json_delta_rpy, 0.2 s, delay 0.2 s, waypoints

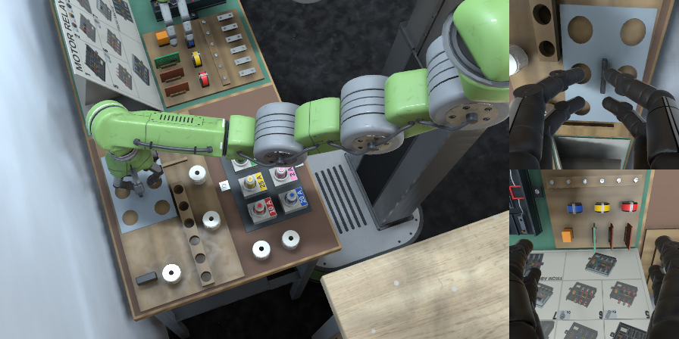R 415 -331 208, 0 0 -100, 0 100 0, 126, tips 18 -74 147, 18 74 147, -18 74 147, -18 -74 147. L 595 -22 88, -2 1 -100, 100 1 -2, 19, tips 19 17 147, 18 -18 147, -18 -18 146, -18 18 147. Base. Camera 513 488 1261, -13 -35 -93, -94 33 1

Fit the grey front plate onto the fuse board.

{"right": {"position": {"x": -0.2, "y": 0.3, "z": 0.5}, "rotation": {"roll": 0.3, "pitch": 0.2, "yaw": 0.0}}, "left": {"position": {"x": 14.4, "y": -7.2, "z": -24.0}, "rotation": {"roll": -0.3, "pitch": -1.1, "yaw": -0.6}, "thumb": {"thumb_x": 0.0, "thumb_y": -0.4, "thumb_z": 0.2}, "index": {"index_x": 0.0, "index_y": 0.3, "index_z": -0.6}, "middle": {"middle_x": 0.0, "middle_y": 0.4, "middle_z": 0.3}, "ring": {"ring_x": 0.0, "ring_y": -1.0, "ring_z": -0.4}}, "base": {"forward": -0.7, "left": 0.5, "turn_left": 0.0}}
